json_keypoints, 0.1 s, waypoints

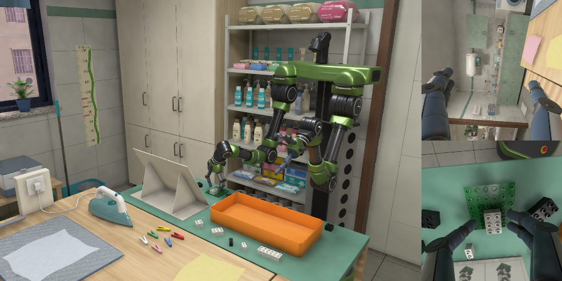R 561 -200 43, -1 4 -100, -36 93 4, 51, tips 0 -34 145, 12 34 146, -12 34 146. L 604 357 407, 97 25 0, 0 0 -100, 126, tips 0 75 145, 12 -74 147, -12 -74 147. Base. Camera 1443 1315 840, -47 -83 -29, -87 49 0
{"right": {"points": [561.7, -205.5, 163.0, 573.7, -233.4, 41.5, 548.3, -167.0, 44.6], "thumb": [0.0, -34.3, 144.7], "index": [11.5, 33.9, 146.2], "middle": [-11.5, 33.9, 146.5]}, "left": {"points": [487.4, 326.5, 406.9, 603.5, 356.3, 333.8, 603.5, 356.9, 479.9], "thumb": [0.0, 75.2, 145.4], "index": [11.5, -74.0, 146.6], "middle": [-11.5, -74.0, 146.6]}, "base": [0.0, 0.0, 0.000]}

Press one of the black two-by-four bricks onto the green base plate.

{"right": {"points": [573.5, -220.9, 182.3, 591.2, -263.9, 60.1, 554.2, -167.2, 64.7], "thumb": [0.0, -54.7, 145.0], "index": [11.5, 53.9, 146.1], "middle": [-11.5, 53.9, 146.3]}, "left": {"points": [487.4, 326.7, 406.6, 603.6, 356.5, 333.5, 603.5, 357.2, 479.6], "index": [11.5, -74.1, 146.5], "middle": [-11.5, -74.1, 146.5]}, "base": [-0.1, 0.0, 0.000]}
